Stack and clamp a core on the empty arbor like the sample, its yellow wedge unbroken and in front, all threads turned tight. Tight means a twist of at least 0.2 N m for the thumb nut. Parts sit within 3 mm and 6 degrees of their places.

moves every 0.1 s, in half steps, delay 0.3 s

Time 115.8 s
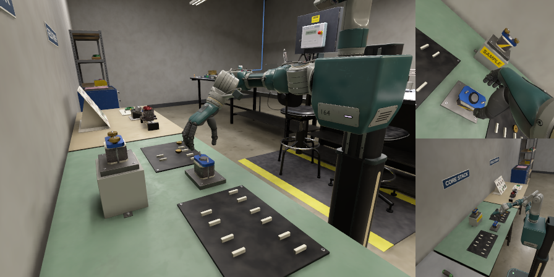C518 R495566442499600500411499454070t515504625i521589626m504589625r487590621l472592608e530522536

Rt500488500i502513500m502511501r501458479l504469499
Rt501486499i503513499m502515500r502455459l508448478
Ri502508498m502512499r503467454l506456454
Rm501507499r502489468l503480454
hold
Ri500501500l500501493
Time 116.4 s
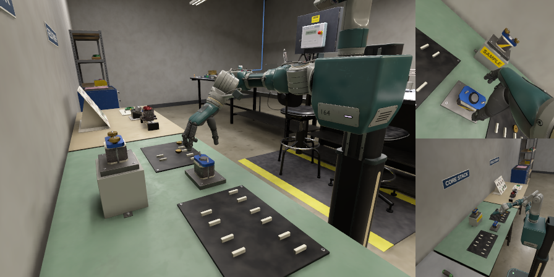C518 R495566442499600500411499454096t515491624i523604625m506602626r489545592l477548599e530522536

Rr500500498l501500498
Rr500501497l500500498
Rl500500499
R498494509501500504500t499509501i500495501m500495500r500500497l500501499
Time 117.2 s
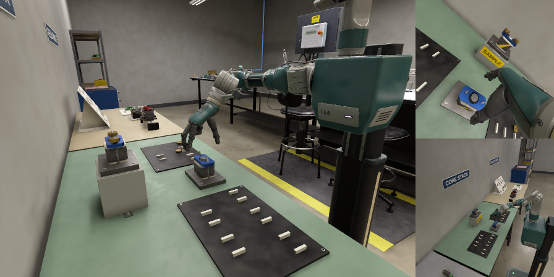C518 R494566443498600500411498454096t515493624i524603625m506604625r490540567l479539560e532521538

R461514625505510534500t500514500i500489500m500488500
R461526625505510534500t500508500i500488500m500488500e607472549
R460536623505508534500t500504500i500488500m500488500
R461544621505508532500t500502500i500495500m500495500
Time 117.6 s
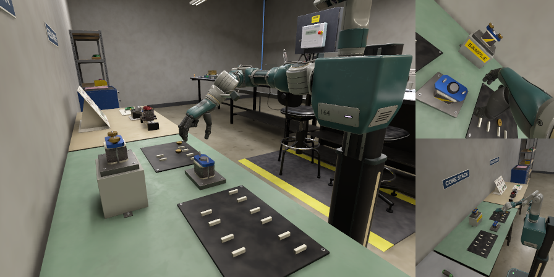C518 R486565464479598504411483458063t515510624i524587625m506588625r490540566l479539560e552515551

R464552616506508529500t500502500i500495500m500495500
R469548598506506527500t500503500m500497500
R477538573504504522500t501500500i500499500m500499500
R487524543502504514500t500505499i500497499m500497499r500500499l500500499
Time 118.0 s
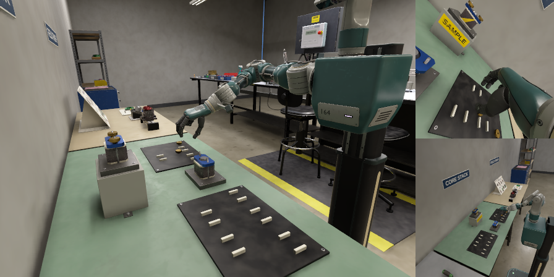C518 R476572489458590509415464463044t515517624i524576626m506576625r490540566l479539560e568512556

R495510518t500501500i500499500m500499500r500500501l500499500
Rt500506499i500496499m500497499r500500499l500500499
Rt500500501i500501500m500501500r500500501l500500501
Ri500501500
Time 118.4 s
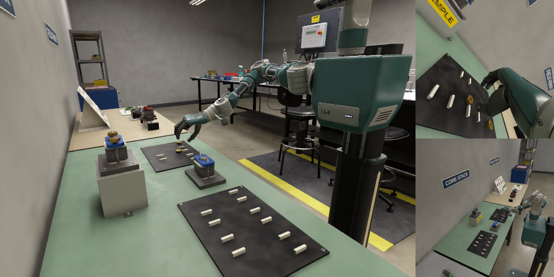C518 R471579503447584512419454465038t515520624i524573625m506573625r490540565l479539559e571513557

R498500499499502496500t500499500i500501500m500501500
R492506500494508487500t500505499i500497500m500497500r500500499l501500499
R484512500489516476500t500502500i500501501m500501501r500501500l501500500
R477516500485524463500t500505499i500499500m500499500r500500499l500500499
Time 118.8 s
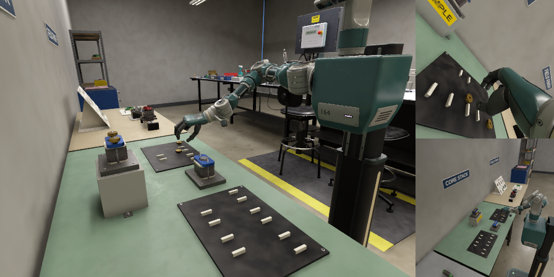C518 R471579503447584512419454465037t515521625i524573625m506573625r490540566l478539560e570513557

R473520499481530455500t500498500i500501500m500500501r500500501l500500501
R471522500480532452500t500498500m500499500
R473526501481530453500
R479532500483524463500
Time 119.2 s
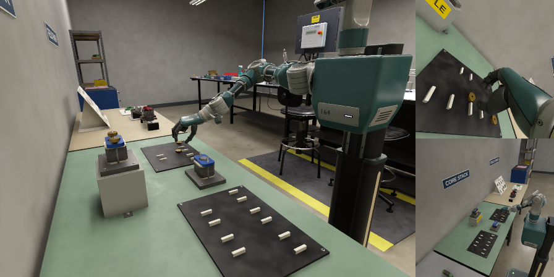C518 R468582504467594510407469479032t515525624i524572625m506573625r490540566l479539559e562512555

R489534499489516476500r500500499l500500499
R498534499495508489500
R502526499499502496500
R504514499
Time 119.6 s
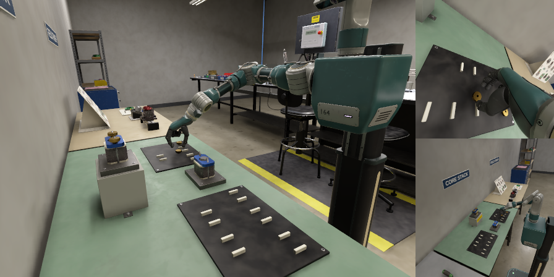C518 R463589503497600501400497500035t515522624i524572625m506572625r490540567l479539560e552516551

hold
hold
R506496498t500501500i500498500m500498500
R508496500t500504500i500496500m500495500
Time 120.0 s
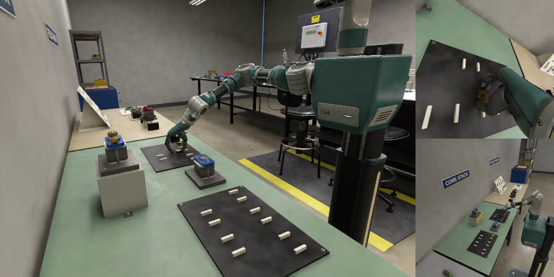C518 R463594503500600500400500502035t515522624i524572625m506572625r490540566l479539559e550517550

Ri500496500
Rt500504500i500496500m500495500
Rt500503500i500496500m500495500
Rt500503500i500496500m500495500
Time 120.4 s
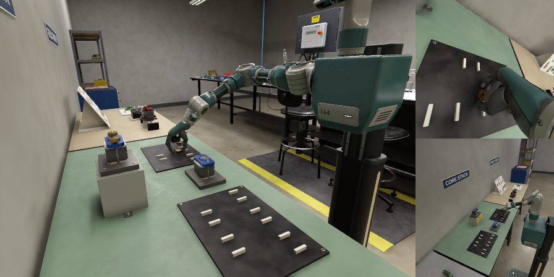C518 R464593503500600500400500502028t515525624i524569625m506568625r490540566l479539559e551516550

Rt500504500i500496500m500495500
Rt500499500i500496500m500500499
Ri500498500m500501500
Rt500506499m500497499
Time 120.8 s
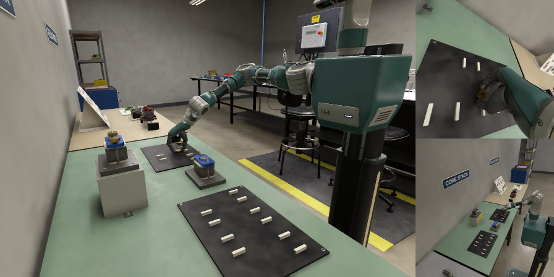C518 R464594503500600500400500502022t515527624i524565625m506563626r490540566l479539559e551516550

Rt501513497i499497498m500494498r500500497l500500498
Rt501510498i499498499m500495499l501500497
Rt500507498r500500497
Rt500508498i499496499r500500497l501501497
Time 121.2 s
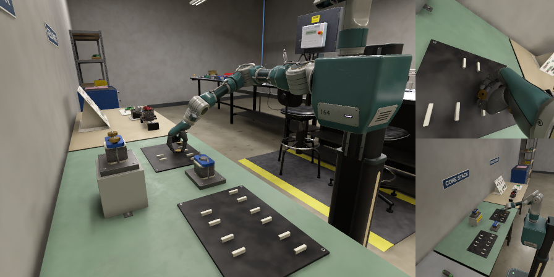C518 R464593503500600500400500502020t515528624i524564625m506563625r490540565l478539559e551516550

R504496499t500509498i500495499m500495498r500500497
R504480499500498500500l500500498
R501458498500492500500r500500497l500500498
R501432498500474500500i499496499l500500498
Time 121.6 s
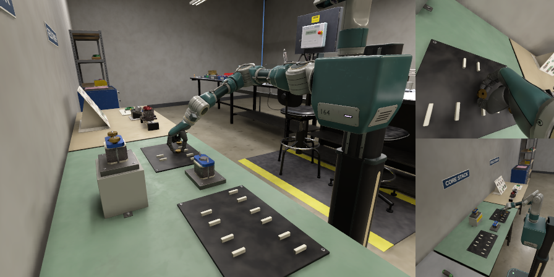C518 R464593503500600500400500502020t515529624i523564625m506563626r490540561l479540555e551516550

R503414497500456500500e531492514
R506408492500440500500t501510498m499494498r500501498l500501498
R511416480498432501500t501511497i499495498
R516434468498430501500t501513496i499494498m499493497
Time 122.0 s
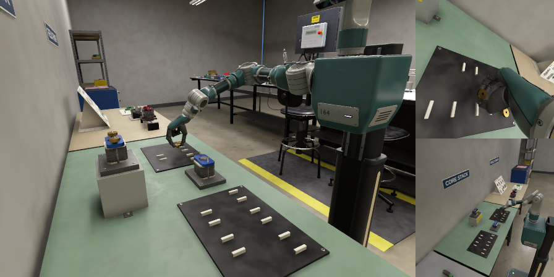C518 R464581503500600501401500485020t515529624i524564625m507563625r490540558l479540553e555514552

R520450459500430500500r499501499l500501499
R525468449499428498500
R528480444499428498500r499502499
R531492439500430500500
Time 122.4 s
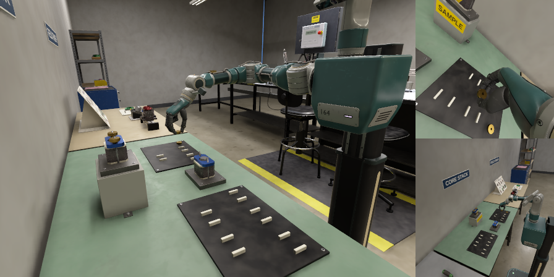C518 R467567498500600501419500441019t515529624i524563625m506562625r490541557l478541551e557514553

R532496437500430500500
R534498436500430500500t501511498i499495499m500495498
R533500439499430498500t501512497i499494499m500494498r500501500
R533500439499430498500t500511498i499495499
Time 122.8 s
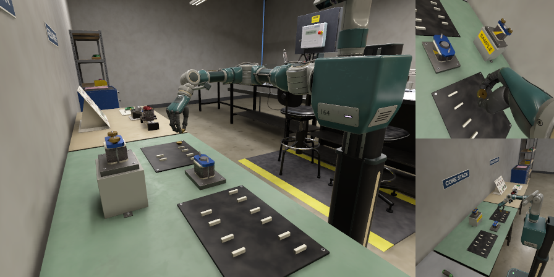C518 R473565486500600501458501409019t515529624i524563625m506562625r490542556l478542551e551516550

R533500439499430498500t500512496i499494498
R533500439500430500500t500511497
R531500439500430500500t500509498i499496499m500495498e440510457
R531500439499430498500e440508450
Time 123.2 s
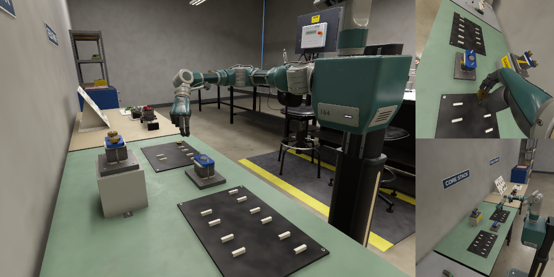C518 R479565474500600501507501400019t515529624i523564625m506562625r490543556l478542551e540519544

R531500441499430498500e441508446
R531502441499430498500e442510442
R531500441500430500500
R531500441500430500500
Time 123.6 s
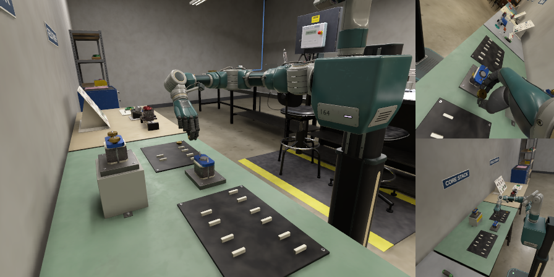C518 R485566462500600501554500416019t515529624i523564625m506562625r490543556l478542551e528521534

R532500443500430500500
R530502444500432500500
R530502444500432500500
R530502446500434500500e459504422
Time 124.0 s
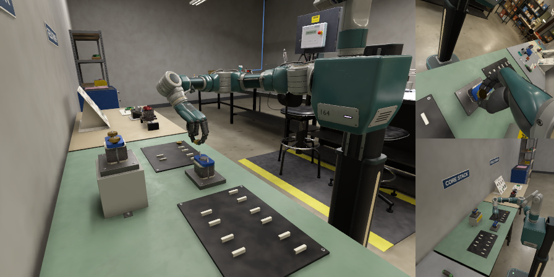C518 R491566450500600500588500453019t515529624i523564625m506562625r490543556l478542551e518523520

R527500449500438500500e468498430
R522500461502450499500t500511497i500495498e475490442
R517500472502466499500t500509498i500496499e482480457
R509500487500482500500t500510497i500495499
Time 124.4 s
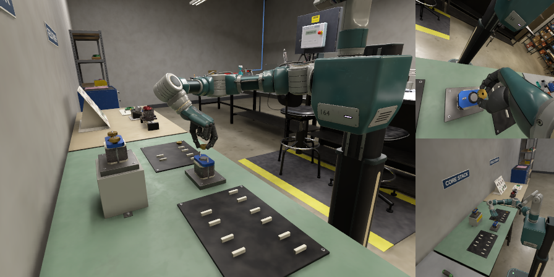C518 R497567439500600500600500498019t515529624i523564625m506562625r490543556l478542551e510524505

R505496496i499496499
Rt500509498
hold
R501502498
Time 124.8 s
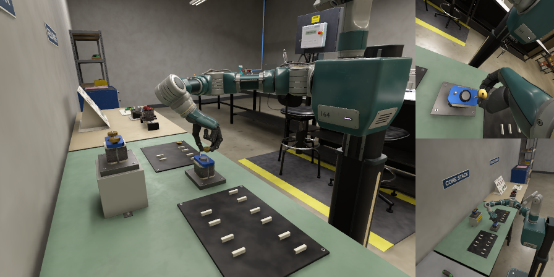C518 R499567435500600500599500514019t515529624i524563625m506562625r490543556l478542551e508521500

R501516498
R501528498
R503526497
R505516496
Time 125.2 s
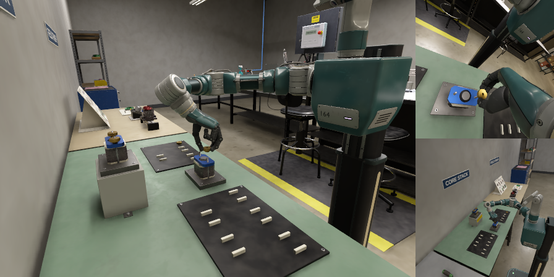C518 R499568435500600500599500514019t515528624i523563625m506562625r490543556l478542551e508522500

R505510496
R504510499
hold
hold
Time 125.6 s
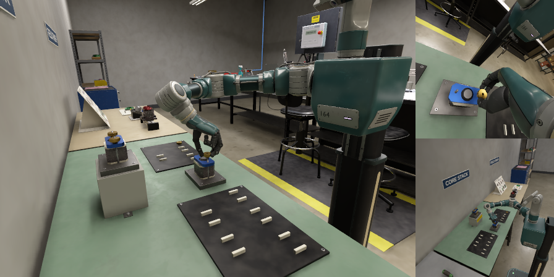C518 R499572435500600500599500514019t515528624i523563625m506562625r490543556l478542551e508524500

hold
R502508499
R502516499500508500500
R504514499500548500500
R504504499500590500500e527502567
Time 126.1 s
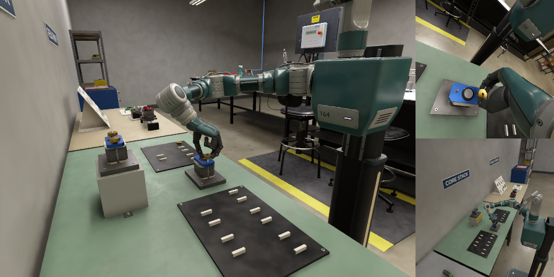C518 R499573435500600500599500514019t515528624i523563625m506562625r490543556l478542551e508524500

R502500501501614502500
R504500499501618502500t501512497i499495499
R504500499500620500500t502513496i499494498m500493497e555494593
R504502499498618501500t503514496
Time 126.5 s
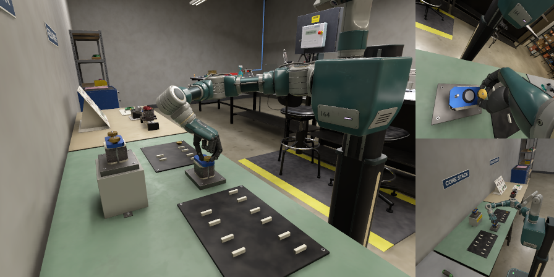C518 R499575435500600501596500473019t514529624i523563625m506562625r490543556l478542551e512525511

R504500499499612502500
R504500499501606502500
R503500497500600500500
R503500497498592501500
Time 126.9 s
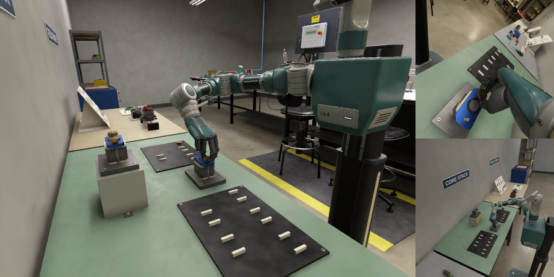C518 R499575435500600501544501410019t514529624i523563625m506562625r490543556l478542551e523523528

R503500497499586502500
R505500496501584502500e508492508
R505500496501584502500
R503500497501586502500
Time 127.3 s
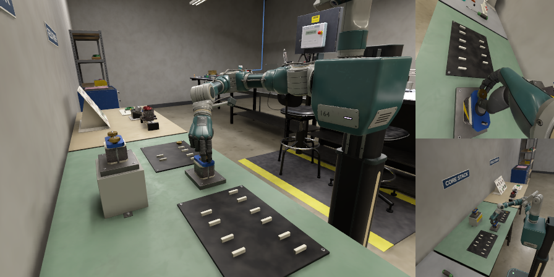C518 R498575435501600500478500403019t514529624i523563625m506562625r490543556l478542551e530522535

R503500497502594501500
R503500497502600501500
R503500497502608501500
R503500497502614501500
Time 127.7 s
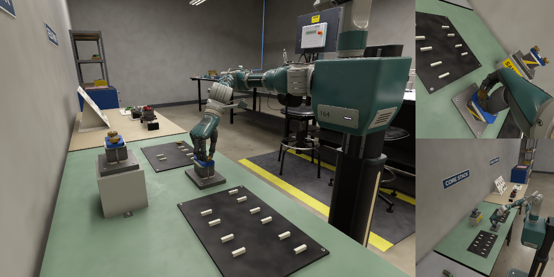C518 R498576435501600500426500433019t514529624i523563625m506562625r490543556l478542551e527522532

R501500496502618501500e432522390
R503500497502620501500e439498386
R503500497504620501500e447456386
R501498498504620501500
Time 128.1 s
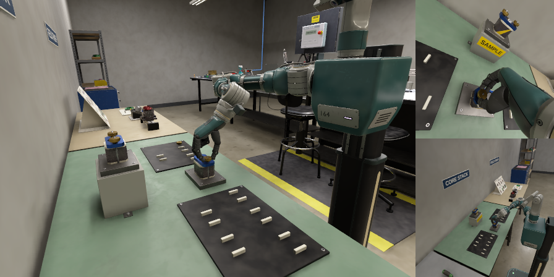C518 R499576435501600499400501503019t514529624i523563625m506562625r490543556l478542551e514526514

R502498499504620501500t505513497
R500498500504618501500e485422425
R500496500504582501500
R500496500502538501500e498474480
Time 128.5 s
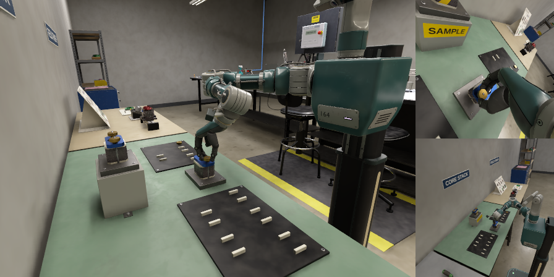C518 R499576435500600499436501577019t513529624i523563625m506562625r490543556l478542551e506517494

hold
hold
Rt503512497i499495499m500494498
R499498498t501505499i500498500m500498499e499510504
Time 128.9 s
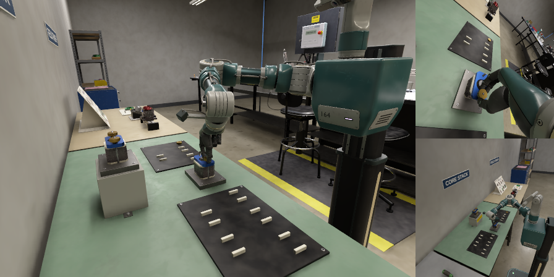C518 R499576435500600500478500598019t515529624i523563625m506562625r490543556l478542551e505509488

Rt500499500i500501500m500501500
R500496500m500501500
R500490500t500498500i500502500m500502500e501486498
R502484499t501498500i500503500m500502500e503476495
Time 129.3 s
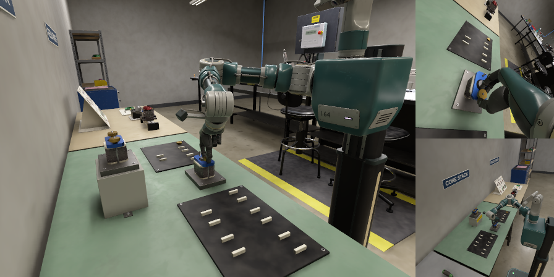C518 R499576435500600500478500598020t514528624i523564625m506563625r490543556l478542551e505511488

R504480499t501497500i500504500m500504500e503474497
R504482499e503476497
Ri500502500m500504500r500498503l500498504
Ri500502500r500499503l500499503
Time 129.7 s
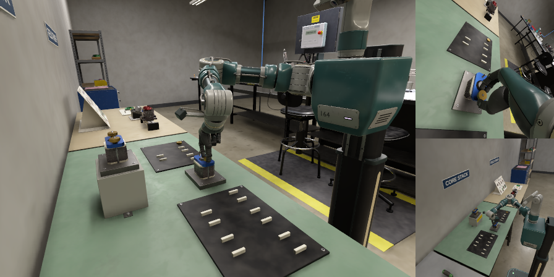C518 R498574435500600500478500598025t514525625i523566625m506565625r490543556l478542551e506507488

Rm501502500r500498507l501498506
Rr500500504l501500503
Rr500499503l500500503
Rr500500502l500500502
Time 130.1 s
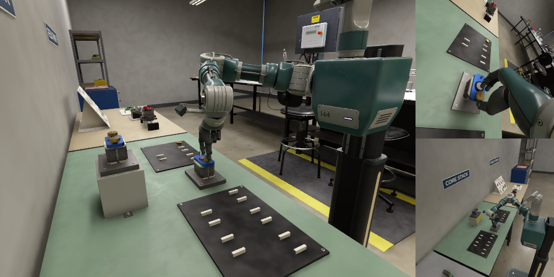C518 R498572435500600500478500598031t515523625i523569625m506569625r490542559l478540554e506505488

R506498498500474500500t500507500i500496500m500494500r500499504l501499503e504486505
R507498496499430498500t500512500i500490500m500489500
R509496495499394498500t500512500i500489500m500488500e514478548
R508498500500380500500t500505500i500496500m500494500e520488571
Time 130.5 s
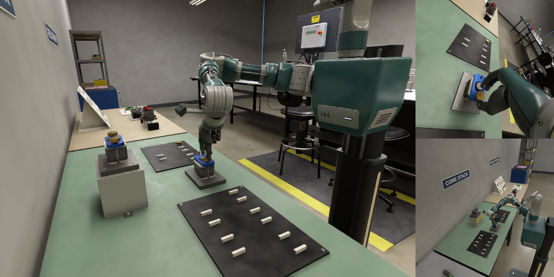C518 R498572435500600500477500597031t515523625i523570625m507570625r490541563l478540558e506504488

R504498501498378501500t500503500i500496500m500497500e530492593
R502500501498380499500t501506498i500497499m500497498r500500499l500500499
R502498501498380499500t500502500i500499500m500499500r500500499l499500500
R505498503498380501500t500504499i500499500m500498499l500500499e569526628
